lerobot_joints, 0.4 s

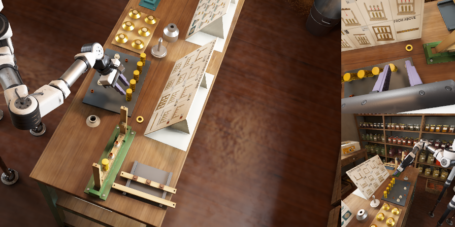R joints 49 102 -95 134 -121 76 89, 700 114 941, 58 3 -82, 6 -100 0, 35. Torso joints 640. Base. Camera 1015 -739 2404, -6 49 -87, 94 32 12
{"j1.pos": 48.5, "j2.pos": 101.9, "j3.pos": -94.5, "j4.pos": 133.7, "j5.pos": -120.5, "j6.pos": 75.6, "j7.pos": 89.2, "grip.pos": 32, "t1.pos": 639.7, "forward.pos": 0.0, "left.pos": 0.0, "turn_left.pos": 0.0}

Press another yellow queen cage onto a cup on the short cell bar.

{"j1.pos": 43.1, "j2.pos": 99.9, "j3.pos": -97.6, "j4.pos": 131.9, "j5.pos": -123.8, "j6.pos": 76.9, "j7.pos": 92.4, "grip.pos": 32, "t1.pos": 639.7, "forward.pos": 0.0, "left.pos": -0.1, "turn_left.pos": 0.0}
